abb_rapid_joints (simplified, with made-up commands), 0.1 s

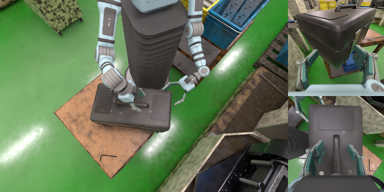R joints 34 28 94 49 -110 -49, 471 -276 985, 24 34 -91, 87 -50 5, 70. L joints 32 -10 43 63 -69 82, 473 -83 866, 16 -92 -37, -99 -17 0, 99. Torso joints 402. Camera 683 -351 1670, -32 15 -94, 39 92 1
T_ROB_R: MoveAbsJ [34.0,27.5,93.6,49.3,-110.1,-48.8], v10, fine, tool0;
T_ROB_R: g_MoveTo 70.5;
T_ROB_L: MoveAbsJ [31.6,-9.9,43.1,63.4,-69.0,82.0], v10, fine, tool0;
T_ROB_L: g_MoveTo 98.8;
Set_torso [401.9];

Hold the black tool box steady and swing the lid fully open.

T_ROB_R: MoveAbsJ [25.2,27.2,110.9,46.7,-105.4,-44.1], v800, fine, tool0;
T_ROB_R: g_MoveTo 92.4;
T_ROB_L: MoveAbsJ [32.7,-11.1,38.5,64.5,-66.1,79.1], v200, fine, tool0;
